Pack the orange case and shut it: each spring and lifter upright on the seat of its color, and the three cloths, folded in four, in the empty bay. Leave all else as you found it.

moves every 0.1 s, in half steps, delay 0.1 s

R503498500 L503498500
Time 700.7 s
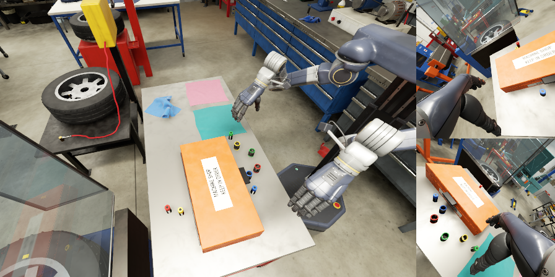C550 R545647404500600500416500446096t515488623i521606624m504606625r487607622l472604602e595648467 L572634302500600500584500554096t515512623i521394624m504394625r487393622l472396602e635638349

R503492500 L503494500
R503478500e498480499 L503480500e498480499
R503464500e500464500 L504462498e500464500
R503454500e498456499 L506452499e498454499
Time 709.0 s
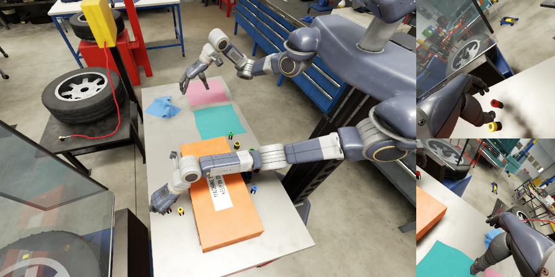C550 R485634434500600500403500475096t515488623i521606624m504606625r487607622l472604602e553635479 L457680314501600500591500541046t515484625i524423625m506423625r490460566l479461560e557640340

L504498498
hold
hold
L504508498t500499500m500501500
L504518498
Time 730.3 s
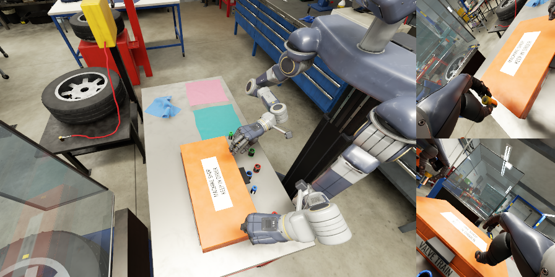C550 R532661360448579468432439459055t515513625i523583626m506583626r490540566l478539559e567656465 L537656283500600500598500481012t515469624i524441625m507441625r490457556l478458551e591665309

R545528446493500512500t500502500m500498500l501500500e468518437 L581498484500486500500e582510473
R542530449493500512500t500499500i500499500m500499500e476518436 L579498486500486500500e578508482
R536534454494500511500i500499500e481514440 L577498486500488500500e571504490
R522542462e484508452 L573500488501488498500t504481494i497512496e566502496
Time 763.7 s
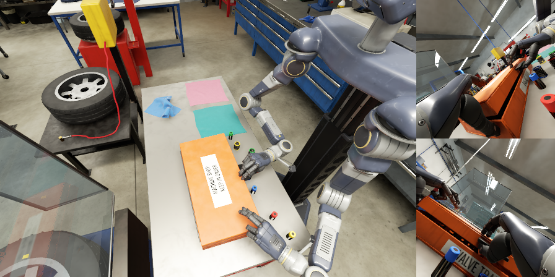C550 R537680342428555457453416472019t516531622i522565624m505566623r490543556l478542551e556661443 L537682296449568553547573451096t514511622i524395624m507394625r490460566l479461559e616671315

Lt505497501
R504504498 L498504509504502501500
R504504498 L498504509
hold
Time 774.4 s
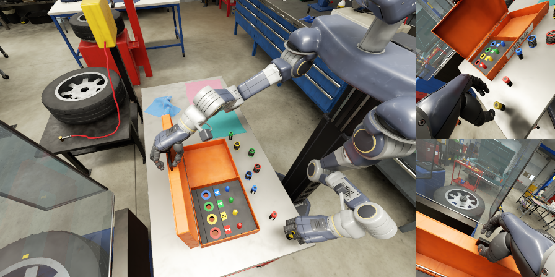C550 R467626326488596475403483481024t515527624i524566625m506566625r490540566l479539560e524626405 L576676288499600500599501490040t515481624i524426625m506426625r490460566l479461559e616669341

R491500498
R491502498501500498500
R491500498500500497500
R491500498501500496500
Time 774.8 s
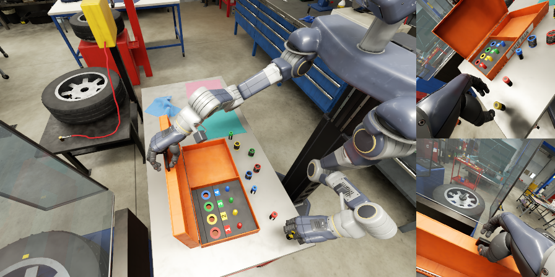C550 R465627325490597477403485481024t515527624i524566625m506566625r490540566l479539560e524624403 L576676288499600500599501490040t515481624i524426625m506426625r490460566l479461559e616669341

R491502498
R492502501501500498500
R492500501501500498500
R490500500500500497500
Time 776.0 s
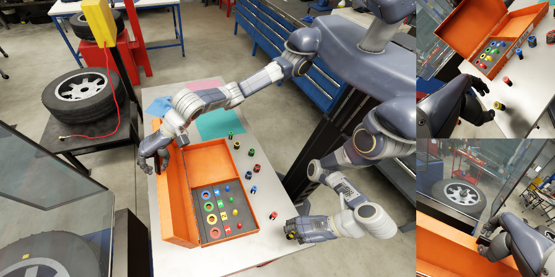C550 R458629323497598479402493481024t515527624i524567625m506566625r490540566l479539560e523617399 L576676288499600500599501490040t515481624i524426625m506426625r490460566l479461559e616669341

R491502498500500497500
R491502498501500496500
R490502500t500501500
R490504500501502498500
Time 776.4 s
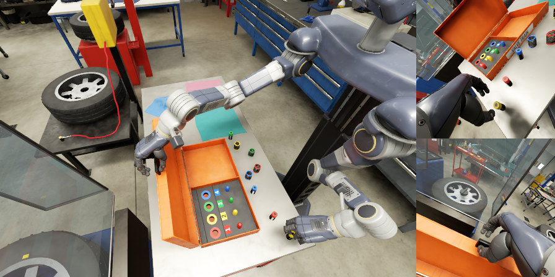C550 R456629323500598480402496481027t514525624i524567625m506566625r490540566l479539560e523615397 L577676288499600500599501490040t515481624i524426625m506426625r490460566l479461559e616669341

R502500501500500500500t501504500
R505500504500500500500t501506500
Rt501506500
Rt501506499
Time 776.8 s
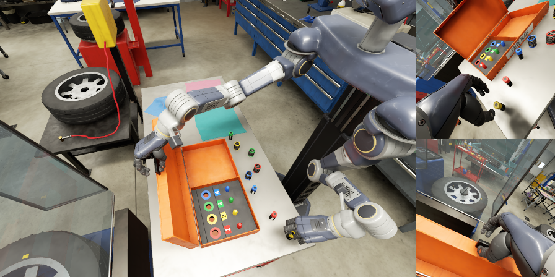C550 R455629323501598480402497481027t514524625i524567625m506566625r490540566l479539560e523614396 L576676288499600500599501490040t515481624i524426625m506426625r490460566l479461559e616669341

Rt501507499
hold
Rt501505499i500501500m500501500
R500494503500502500500 L502504501
R503486502t502503499i500503500m500503500 L500510500t500499500m500501500
R503470502500500500500m500503500 L501518498
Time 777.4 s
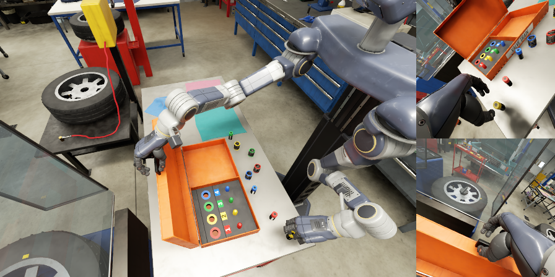C550 R456629323501598480402497482027t515526625i524567625m506567625r490540566l479539560e523613396 L577677288499600500599501490040t515481624i524426625m506426625r490460566l479461559e616669341

R503458502t501501499 L503522500498500499500
R513458510503500502500t500498499i500503500m500503500 L504524501
R522464517505498507500t499495500 L502524501
R533474529508498509500t499494501i500503500m500502500 L502524501i500501500
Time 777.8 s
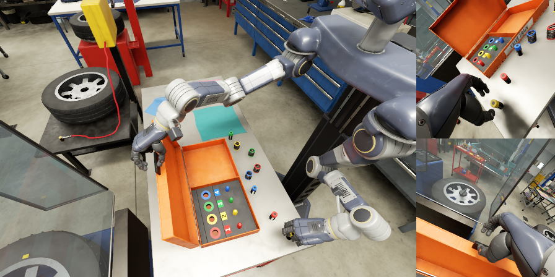C550 R457621324500598481402496482029t516527624i524571625m506571625r490540566l479539560e522610395 L577682287500600500599500490038t515480624i524426625m506426625r490460566l479461559e616668345

R544486537511498511500t499495501m500502500 L502524501500498500500
R552492541513496513500 L502524501
R553494539513496513500t500498500i500501500m500502500 L502522501
R547494534511498511500t500498500 L502520501
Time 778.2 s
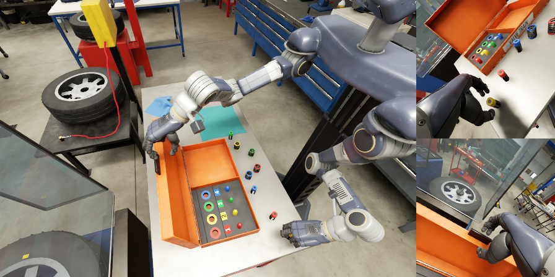C550 R466618331491599489403489479037t515521625i524573625m506573625r490540566l479539560e521615401 L577688287500600500600500490038t515480624i523427625m506426625r490460566l479461559e615667348

R538494530508498509500i500501500 L502518501t500499500m500501500
R531496522508498506500e496506518 L502514501
R522498517506498505500 L502510501
R513498510
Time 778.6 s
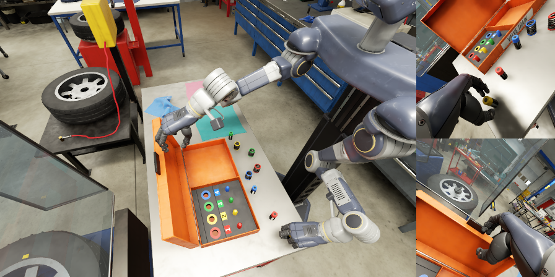C550 R474617337484599495404483477039t515520625i524574625m506574625r490540566l479539560e521619405 L577692287500600500600500490037t515479624i523427625m506427625r490460566l479461559e615667350

R506498505 L502500501
hold
hold
Lt500497500i500503500m500504500
Lt500495500i500504500m500505500
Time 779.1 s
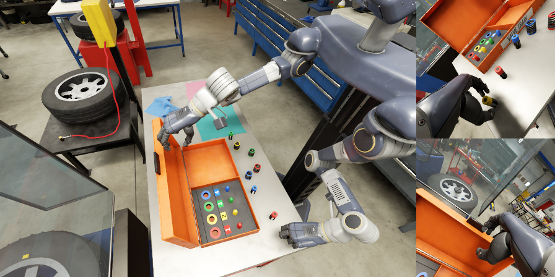C550 R474617338484599496404483476039t515520625i524574625m506574625r490540566l479539560e521620406 L577692287500600500600500490037t515479624i523427625m506427625r490460566l479461559e615666351

Li500505500m500505500
Lt500496500i500505500m500505500
Lt500496500i500505500m500505500
Lt500496500i500505500m500505500
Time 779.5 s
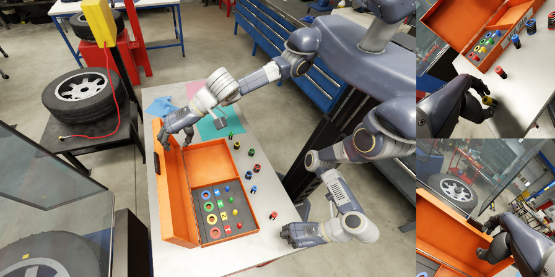C550 R474617338484599496404483476039t515520625i524574625m506574625r490540566l479539560e521620406 L577692287500600500600500490025t515474624i523433625m506434625r490460566l479461559e615666351

Lt500496500i500505500m500505500
Lt500496500i500505500m500505500
Lt500496500i500505500m500505500
Lt500501500i500500499m500506500
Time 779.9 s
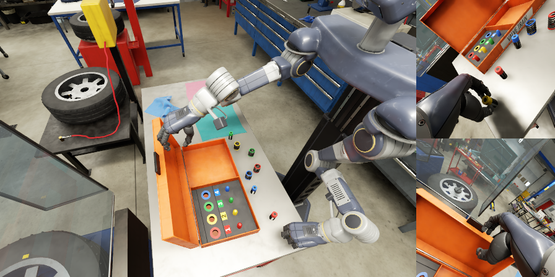C550 R474617338484599496404483476039t515520625i524574625m506574625r490540566l479539560e521620406 L577692287500600500600500490016t515470625i524438626m506440626r490460566l479461559e615666351

Lt500495498i500503499m500503498
Lt501483494i499507497m500506496r500500497l500500498
Lt502473490i498512496m499509494
Lt502479493i498509497m499508496r500500497l500500497
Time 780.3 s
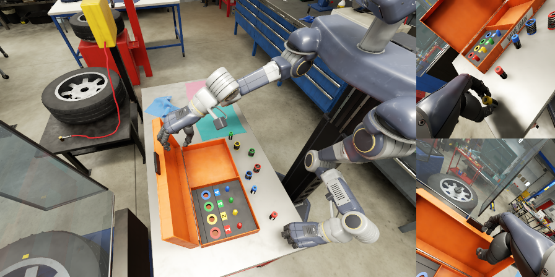C550 R474617338484599496404483476039t515520625i524574625m506574625r490540566l479539560e521620406 L577692287500600500600500490013t515469624i524439625m506441625r490460565l479461558e615666351

Li498510497m499509496r500500497
Lr500500497l501499498
Lt502480493r500500497l501499498
Li498511496r500500497l501499498
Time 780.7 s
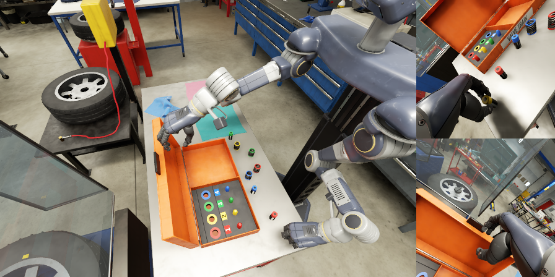C550 R474617338484599496404483476039t515520625i524574625m506574625r490540566l479539560e521620406 L577692287500600500600500490012t515468624i524439625m505442625r490460561l479460556e615666351

Lt502479493m500509496l500500498
Li498512496r500499497l500500498
Re512516481 Lt502478492m500510496l500500498
R502498501e524532463 Lm500510495
Re531536453 Lt503477491i498513495r499499499l500499499
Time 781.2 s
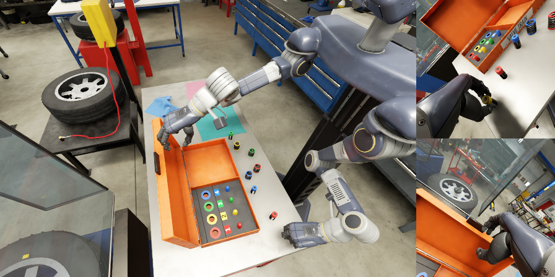C550 R474616338484599496404483476039t515520625i524574625m506574625r490540566l479539560e522621405 L577692287500600500600500490012t515467624i524439625m506441625r490459558l479460553e615666351

Re535532452 Lm500511495r499499499l500499499
Re537528453
Re540524452 Lt503476491i497514495r500499499l500499499
Re540520452 Lt503475490m499511494r500498499
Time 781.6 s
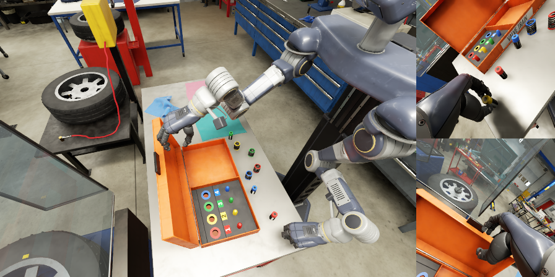C550 R474617338484599496404483476039t515519625i524574625m506574625r490540566l479539560e529628395 L577692287500600500600500490012t515467624i525440625m506442625r490458557l478459551e615666351

Re540514452 Lm499512494
Re543510452
Re544506453
Re544500453 Li496515494m500511495
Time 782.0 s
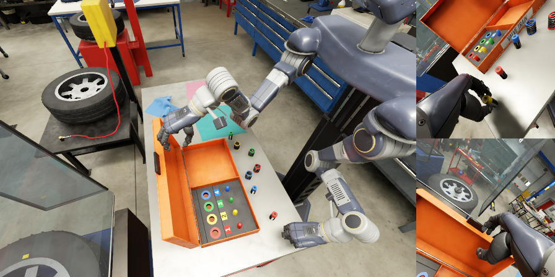C550 R474617338484599496404483476039t515519625i524574625m506574625r490540566l479539560e538631384 L577692287500600500600500490011t515467624i525439625m506442625r490457556l478458551e615666351

Re546496455
Re546492455
Re546486455
Re546482457
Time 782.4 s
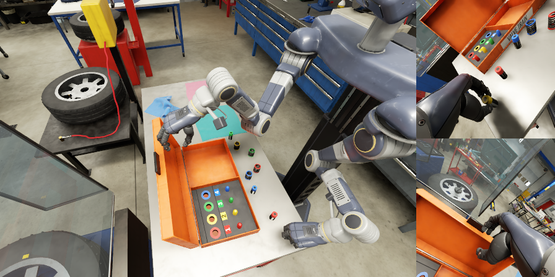C550 R474617338484599496404483476039t515519625i524574625m506574625r490540566l479539560e548630374 L577692287500600500600500490011t515467624i524439625m506442625r490457556l478458551e615666351

R509504512e539494472 L502488501
R521510529 L502470501
R533520551 L500448503
R543526569501500498500 L499430504
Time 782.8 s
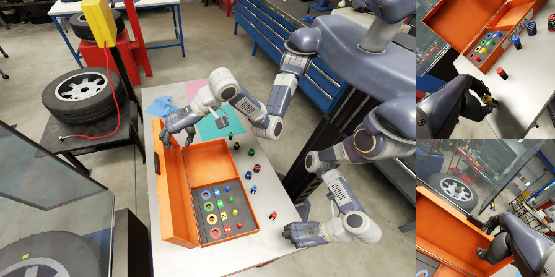C550 R476618340484599496404483476039t515519625i524574625m506574625r490540566l479539560e556630368 L577689287500600500600500490011t515467624i524439625m506442625r490457556l478458551e615667349

R548530575 L487428507
R549530577 L469436511500498500500
R550532575500500497500e532540517 L448456515500496500500
R550532575e533536516 L434478519500494500500
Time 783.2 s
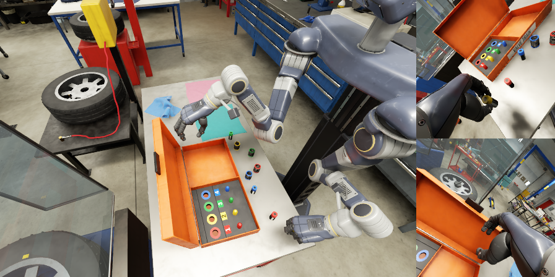C550 R486624355484599496404483476039t515519625i524574625m506574625r490540566l479539560e561641373 L573675288500600500600500491011t515467624i524439625m506442625r490457556l478458551e617670339

R550534575 L427490522500492500500
R549538574502500497500 L424494522500492500500t504475490i497516493m500510495
R549540571501502496500 L424494522499494502500
R550542569501506496500 L426494521500494503500
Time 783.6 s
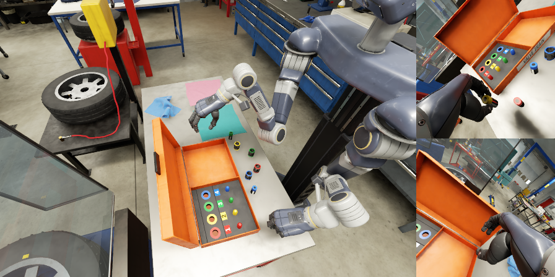C550 R497632371485599496404485476039t515519625i524574625m506574625r490540566l479539560e568650379 L557672292501600500600499496011t515467624i524439625m506442625r490457556l478458551e619671331

R548546568502508494500 L426494521500494503500
R548548565502510491500 L426496521499494502500
R549550564502514491500 L426498521500492500500e479494433
R549554561501514493500 L427500519502492501500e475490432
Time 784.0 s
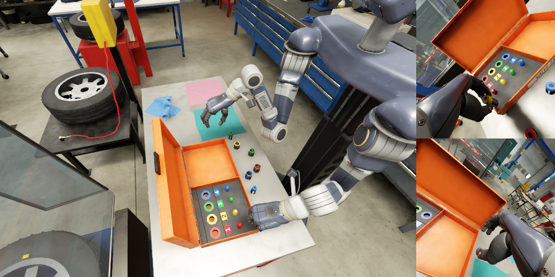C550 R507642386489599498402489481039t515519625i524574625m506574625r490540566l479539560e575660389 L541671297501600500600499500011t516467624i525439625m506442625r490457556l478458551e617671319

R547556560501512493500 L426502516
R547556560501512493500 L425504515499496502500
R546554559501514493500 L426506513
R544552557501514493500 L430508511500498503500
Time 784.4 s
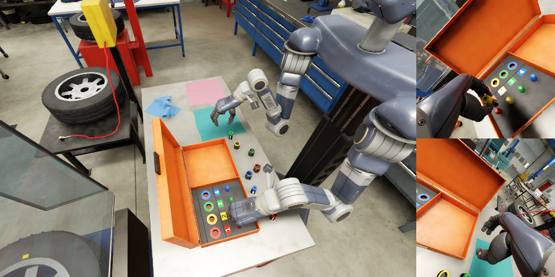C550 R518654399494600499401494491039t515519625i524574625m506574625r490540566l479539560e587669409 L524672300501600500600499504011t516467624i525439625m506442625r490457556l478458551e610668305

R541554552502510494500 L434510509500498503500
R535562543502508494500e559472665 L435510508500496500500
R533566533501508496500e562454645 L441514507
R525568520e554448613 L458528505i496517493
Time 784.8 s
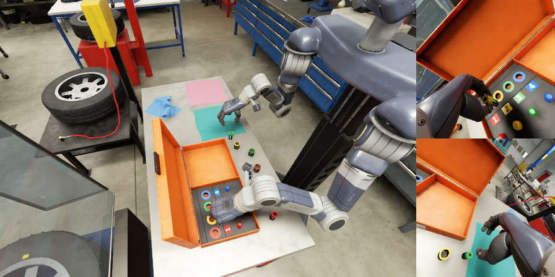C550 R526667410498600500400498499040t515519625i524574625m506574625r490540566l479539560e600668444 L509674303501600500600499506011t516467624i525439625m506442625r490457556l478458551e600664297

R518564509e538454581 L479538501
R512550504498500499500e525468550 L493536499
R509534502 L500528500500500503500
R504516501 L503514500
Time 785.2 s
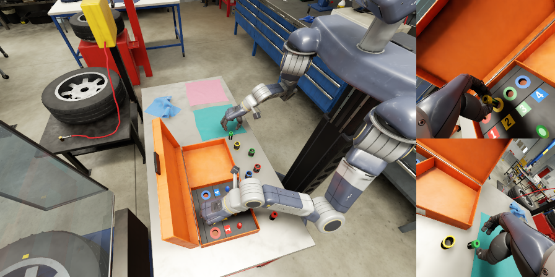C550 R530680412500600500400500502040t515519625i524574625m506574625r490540566l479539560e609658463 L502681303501600500600499507011t516467624i525439625m506442625r490457556l478458551e597664297

hold
hold
L503500500498500503500
L504502498493500505500
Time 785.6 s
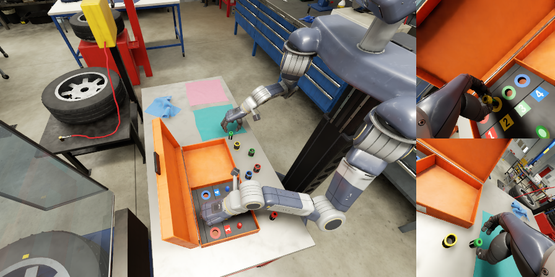C550 R530682412500600500400500502040t515519625i524574625m506574625r490540566l479539560e610657465 L502683303500600500600500507011t516467624i525439625m506442625r490457556l478458551e599664298

L504504498493500505500
L504504498493500505500
hold
hold
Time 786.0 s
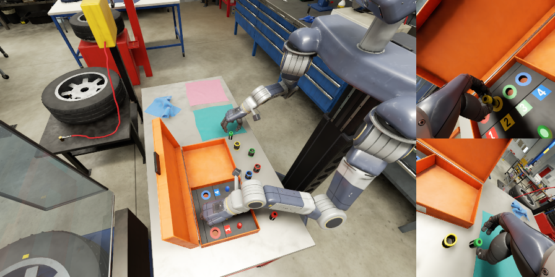C550 R530682413500600500400500501040t515519625i524574625m506574625r490540566l479539560e610657465 L502685303497600495600504507011t516467624i525439625m506442625r490457556l478458551e601666300

hold
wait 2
L502500501
L500502500
L501502498
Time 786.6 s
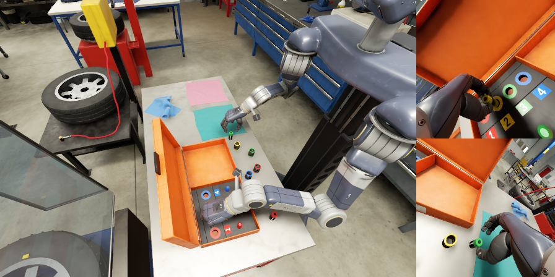C550 R530682413500600500400500501040t515519625i524574625m506574625r490540566l479539560e610657465 L502685303496600495600504507011t516467624i525439625m506442625r490457556l478458551e601666301

L503502500
L503504500
L502504501i496518493m500509496
L502504501
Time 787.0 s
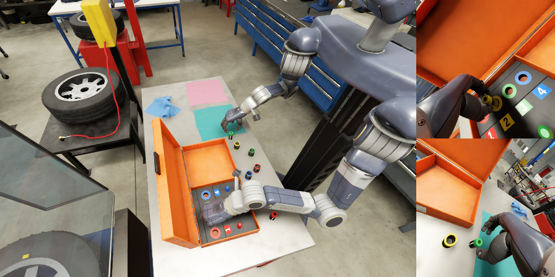C550 R530682413500600500400500501040t515519625i524574625m506574625r490540566l479539560e610657465 L502686303496600495600504507011t516467624i525439625m506442625r490457556l478458551e602666301

L503506500
L503506500
L503504500
L503504500
